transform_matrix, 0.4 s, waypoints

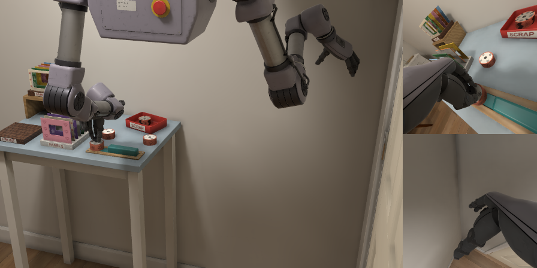R 535 -443 341, 46 15 -88, 13 -99 -10, 96, tips 15 -12 123, 26 105 124, 5 106 125, -16 106 122, -40 102 103. L 310 371 51, -1 0 -100, -65 -76 1, 18, tips 15 -30 124, 22 -61 125, 5 -63 124, -12 -43 55, -28 -40 51. Base. Camera -1211 -495 816, 88 27 -40, 29 -96 1
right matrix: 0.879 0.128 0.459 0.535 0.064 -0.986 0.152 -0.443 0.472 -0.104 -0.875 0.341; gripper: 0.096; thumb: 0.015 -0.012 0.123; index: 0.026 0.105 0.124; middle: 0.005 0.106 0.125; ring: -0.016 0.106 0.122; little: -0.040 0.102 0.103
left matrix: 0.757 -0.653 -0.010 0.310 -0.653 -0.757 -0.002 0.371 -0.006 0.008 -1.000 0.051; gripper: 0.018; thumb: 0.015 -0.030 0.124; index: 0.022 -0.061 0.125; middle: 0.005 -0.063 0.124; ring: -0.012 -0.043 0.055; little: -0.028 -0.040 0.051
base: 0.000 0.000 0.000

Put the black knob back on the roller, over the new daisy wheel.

right matrix: 0.879 0.128 0.460 0.535 0.064 -0.986 0.151 -0.443 0.473 -0.103 -0.875 0.341
left matrix: -0.012 -1.000 -0.006 0.308 -1.000 0.012 -0.001 0.369 0.001 0.006 -1.000 0.050; gripper: 0.003; thumb: 0.016 -0.045 0.119; index: 0.022 -0.055 0.123; middle: 0.005 -0.054 0.121; little: -0.027 -0.039 0.052
